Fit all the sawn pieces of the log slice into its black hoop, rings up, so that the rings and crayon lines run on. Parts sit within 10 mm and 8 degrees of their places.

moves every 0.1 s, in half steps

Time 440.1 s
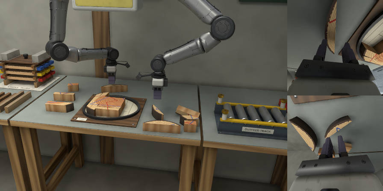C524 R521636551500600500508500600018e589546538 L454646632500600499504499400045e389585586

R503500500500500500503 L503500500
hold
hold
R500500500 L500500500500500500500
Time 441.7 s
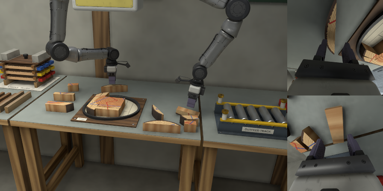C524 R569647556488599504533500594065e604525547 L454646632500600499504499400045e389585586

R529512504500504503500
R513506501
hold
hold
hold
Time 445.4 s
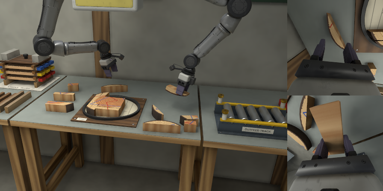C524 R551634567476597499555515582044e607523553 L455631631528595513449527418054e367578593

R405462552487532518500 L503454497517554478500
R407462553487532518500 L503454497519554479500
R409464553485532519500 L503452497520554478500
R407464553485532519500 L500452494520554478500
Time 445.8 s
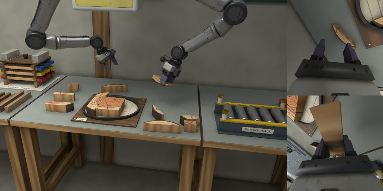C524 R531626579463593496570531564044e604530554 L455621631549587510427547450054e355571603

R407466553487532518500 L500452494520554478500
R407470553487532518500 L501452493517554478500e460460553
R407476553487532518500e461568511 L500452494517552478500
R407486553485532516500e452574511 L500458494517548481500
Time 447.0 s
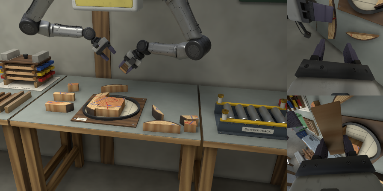C524 R472618613431572508572569494044e567573559 L455604628570571490430570511054e343557622

R475498516497510506500
R490498505
hold
hold
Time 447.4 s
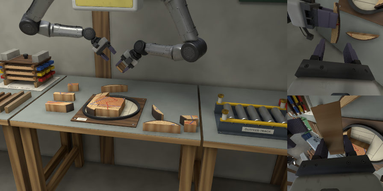C524 R468618615430571510570571489044e564574558 L455604628570571490430570511054e343557622

R500500500
L501502499
L510510498496496499500
L521522497492494500500
L531532495
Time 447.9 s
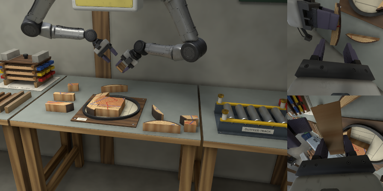C524 R468618615430571510570571490044e563574559 L457607628570571489430571507054e346559621

L537536495499498501500
L535536494
L532532494
L525526496
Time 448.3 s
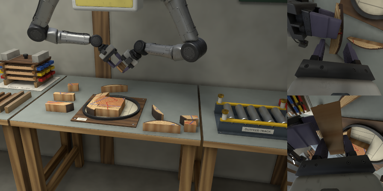C524 R468618615430571510570571490044e564574559 L466615627570571489429570506054e354565621

L517518496500500500467
L508510500
hold
hold
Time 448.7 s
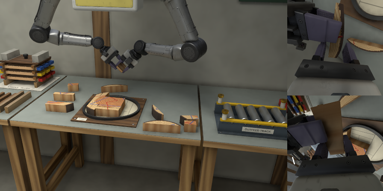C524 R468618615430571510570571490044e564574559 L468617626570571489429570506049e356567620

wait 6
R500500500500500500517 L500500500500500500490
hold
hold
hold
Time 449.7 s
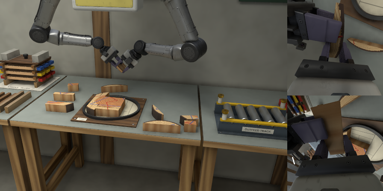C524 R468618615430571510570571490044e564574559 L467617626570571489429570506028e356567620

hold
hold
hold
hold
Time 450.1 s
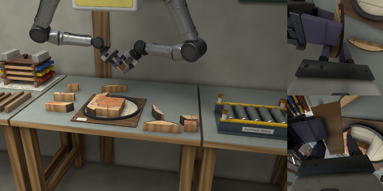C524 R468618615430571510570571490061e564574559 L467617626570571489429570506028e356567620

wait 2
R506496500
R513490498
R522478496
R535464494
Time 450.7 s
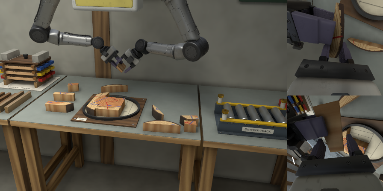C524 R471616614430571511570571490061e566573558 L467617626570571489429570506028e356567620

R539468489499500499508 L493500499500500503500
R532486483498500496500 L482500500502500507500
R531502466500500492500 L460506502502500515500
R544508445498500487500 L439512502504500525500
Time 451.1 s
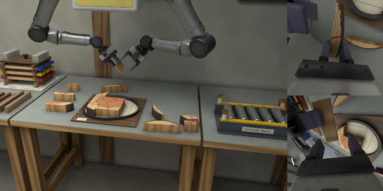C524 R479612610432573510572568489069e573568554 L463618627565575490425566507028e354566620

R563514430498498485500 L424520501506500532500
R572520420498498482500 L411530504505500537500
R575522417497498479500 L404540505505500539500e468478490
R576526415497498479500 L401548506505500542500
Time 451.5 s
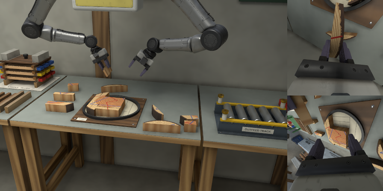C524 R494616593443582508581557489069e584555544 L444624627543590494410543509028e346560619

R577528414499500480500 L402556504505500542500
R577530414497500479500 L402560504507500541500
R575532414497498479500 L408562504506500538500
R575534414497498479500 L419558503505500534500
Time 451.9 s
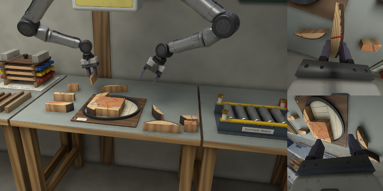C524 R509621576455589506588546489069e592540535 L425635628517598497402517510028e343558617

R579534415497498479500 L441546503504500525500
R579536415497498479500 L465528501502500515500
R576538415497500479500 L483528501500500508500
R575540414497500479500 L494546500
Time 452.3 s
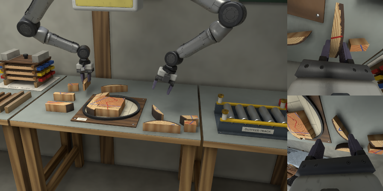C524 R528630555471596504595530489069e594529528 L414645629500600500401500510028e343559617

R577542414497498479500e500474479 L500554500
R577542414496498480500e505484497 L500544500
R577542414496500480500e503492500 L499528501
R577544416497500479500e495498493 L500518500
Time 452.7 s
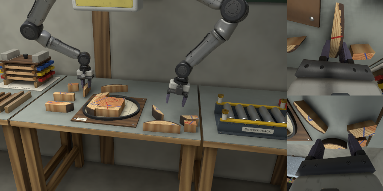C524 R545639536485599502598515489069e595525526 L413655629500600500401500510028e347562616

R572542420497498479500e491508492 L501510499
R563538430498498482500e486508485 L500506500
R547528451498500487500
R528516466498500493500
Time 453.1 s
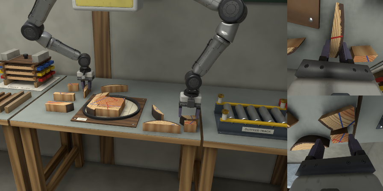C524 R558647521498600500599502490069e592526523 L414656629500600500401500510028e348563616

R515508484 L500500500500500500515
R504504496500500497500
hold
hold
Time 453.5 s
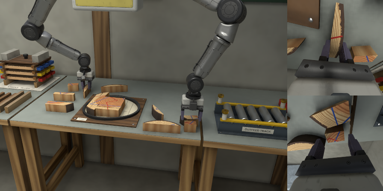C524 R560648519500600500600500490069e591526521 L414657629500600500401500510028e348563616

hold
hold
hold
hold
L500496497
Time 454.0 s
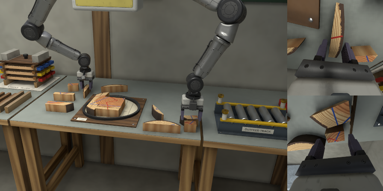C524 R560648519500600500600500490069e591526521 L414656629500600500401500510043e348563616

L498488493
L498488490
L500494494
hold
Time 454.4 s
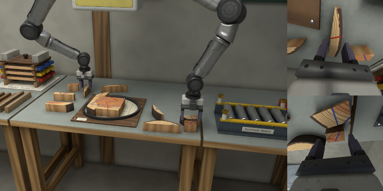C524 R560648519500600500600500490069e591526521 L413655627500600500401500510043e347562615

hold
hold
L500500500500500500477
hold
hold
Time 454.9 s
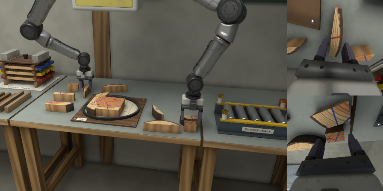C524 R560648519500600500600500490069e591526521 L414655627500600500401500510039e347562615

hold
hold
hold
hold
hold
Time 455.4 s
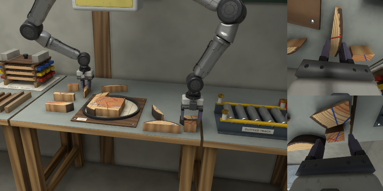C524 R560648519500600500600500490069e591526521 L414655627500600500401500510028e347562615

L500492500
L500478500
L499458501
L499436501
